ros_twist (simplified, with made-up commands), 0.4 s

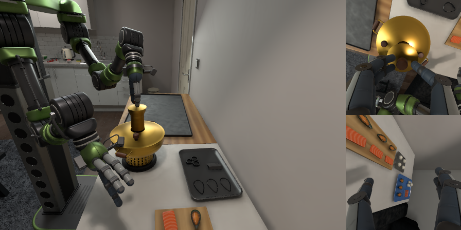R 554 -605 209, 67 -58 -46, 28 -39 88, 126, tips 0 -75 146, 12 74 147, -12 74 147. L 526 -246 306, 0 2 -100, 31 -95 -2, 33, tips 0 25 145, 12 -25 146, -12 -24 146. Camera 664 -884 547, 2 91 -42, 100 0 4

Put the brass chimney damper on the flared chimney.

right_twist: {linear: {x: 0.000, y: 0.000, z: 0.000}, angular: {x: 0.00, y: 0.00, z: 0.00}}
right_gripper: {position: 0.126}
right_thumb: {thumb_x: 0.000, thumb_y: 0.000, thumb_z: 0.000}
right_index: {index_x: 0.000, index_y: 0.000, index_z: 0.000}
right_middle: {middle_x: 0.000, middle_y: 0.000, middle_z: 0.000}
left_twist: {linear: {x: -0.002, y: 0.001, z: 0.036}, angular: {x: 0.00, y: 0.00, z: 0.00}}
left_gripper: {position: 0.036}
left_thumb: {thumb_x: 0.000, thumb_y: 0.002, thumb_z: 0.000}
left_index: {index_x: 0.000, index_y: 0.000, index_z: 0.000}
left_middle: {middle_x: 0.000, middle_y: 0.000, middle_z: 0.000}
